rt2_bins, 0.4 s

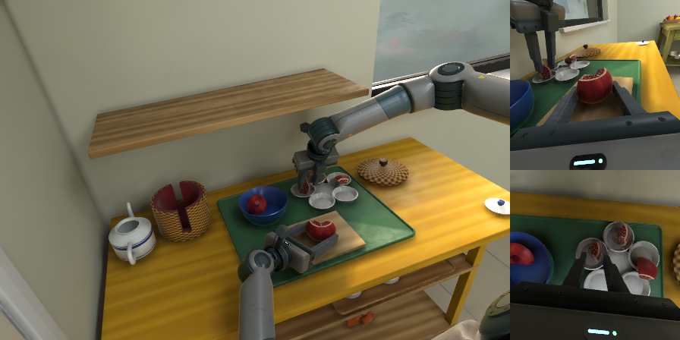R 767 -58 63, 42 -12 -90, -33 -94 -2, 39. L 584 53 38, 16 -95 -26, -99 -17 0, 77. Base. Camera 85 535 697, 73 -43 -53, -55 -83 -10

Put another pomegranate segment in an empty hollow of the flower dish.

0 103 140 161 129 140 143 178 128 128 128 128 128 128 114 128 128 128
